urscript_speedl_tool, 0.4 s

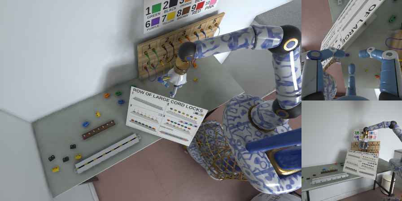R 137 719 385, -9 99 -13, 10 14 99, 37, tips 0 -27 132, 23 13 132, -23 14 133. Base. Camera 1016, 4 91 41, 100 -4 0

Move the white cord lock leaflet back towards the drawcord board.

speedl(in_tool([-0.004, -0.052, 0.011, 0.20, -0.06, 0.44]), a=5)
rq_move(188)
set_thumb([0.000, 0.000, 0.000])
set_index([0.000, 0.000, 0.000])
set_middle([0.000, 0.000, 0.000])
set_base([0.000, 0.000, 0.000])
